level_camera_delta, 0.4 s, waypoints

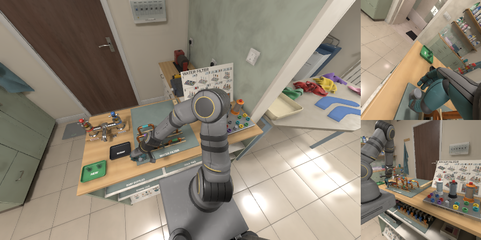R -223 659 253, 0 100 0, -100 0 -7, 35, tips 13 15 104, 18 63 105, 3 63 105. Base. Head -19 51. Camera 1546, 0 78 63, 100 0 0

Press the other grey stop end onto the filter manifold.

R499499500500500500492t500504500i500496500m500495500 B500500500
